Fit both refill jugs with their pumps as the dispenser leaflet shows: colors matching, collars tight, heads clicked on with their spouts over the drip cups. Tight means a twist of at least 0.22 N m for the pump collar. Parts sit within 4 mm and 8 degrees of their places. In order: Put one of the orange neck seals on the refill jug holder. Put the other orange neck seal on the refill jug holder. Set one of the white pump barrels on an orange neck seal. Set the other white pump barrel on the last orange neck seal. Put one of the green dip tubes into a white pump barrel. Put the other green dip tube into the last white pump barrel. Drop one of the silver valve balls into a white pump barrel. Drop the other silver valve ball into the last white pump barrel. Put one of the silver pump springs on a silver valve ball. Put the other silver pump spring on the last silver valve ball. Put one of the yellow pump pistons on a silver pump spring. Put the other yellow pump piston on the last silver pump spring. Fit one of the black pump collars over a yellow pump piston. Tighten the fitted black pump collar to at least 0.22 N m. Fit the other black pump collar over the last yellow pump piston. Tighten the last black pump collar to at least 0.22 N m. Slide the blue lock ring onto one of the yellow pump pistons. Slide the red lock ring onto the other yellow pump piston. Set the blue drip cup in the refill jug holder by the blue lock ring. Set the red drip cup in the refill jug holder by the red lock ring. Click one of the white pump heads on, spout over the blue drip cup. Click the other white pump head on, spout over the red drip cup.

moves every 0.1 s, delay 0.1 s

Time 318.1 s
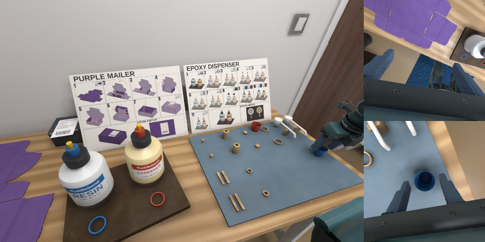C537 R631613358500597526600499504054e628549270 L365520284500600500588500547110e384493217 E481536

hold
hold
R500500500501500500481
hold
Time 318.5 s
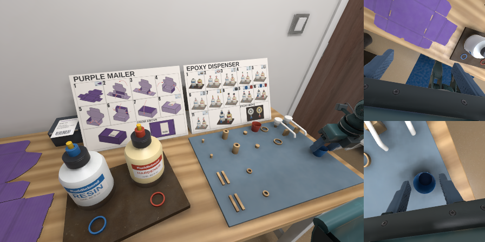C537 R631614358500597526600499504054e628549270 L365520284500600500588500547110e384493217 E481536

hold
hold
R500500500500500500495
hold
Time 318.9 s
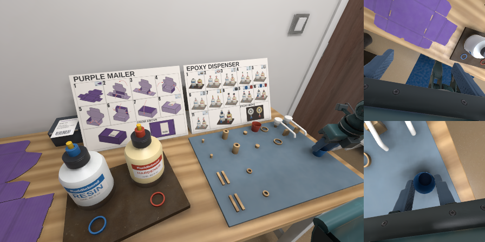C537 R631614358500596527600499504037e628550270 L365520284500600500588500547110e384493217 E481536

hold
R495490498
R487480495499499500500
R472482490499498500500e501508491
R459489486500497500500
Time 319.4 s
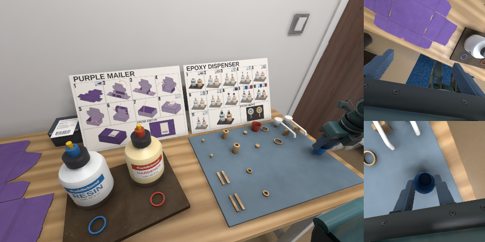C537 R627608357500596526600499505037e628551267 L365520284500600500588500547110e384493217 E481536

R451492484500497500500
R449492483499497501500
R449493482499496501500e500502498
R449493482499496501500e500502500
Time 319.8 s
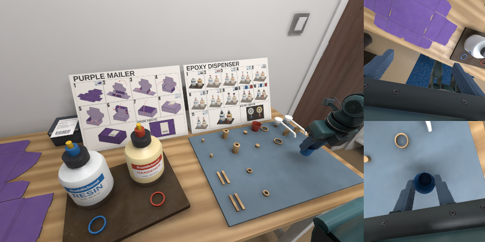C537 R608604351499596527600499509037e629552264 L365519284500600500588500547110e384493217 E481536

R449493482500497500500e499498506
R448493482499497500500e499494511
R448493482499496501500
R449493483499496501500
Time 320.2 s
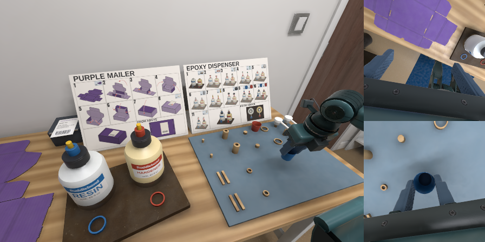C537 R583601342497596526599499514037e628550268 L365519284500600500588500547110e384493217 E481536

R449494483500496500500
R449493483500497500500
R449493482499497501500
R449493482499496501500
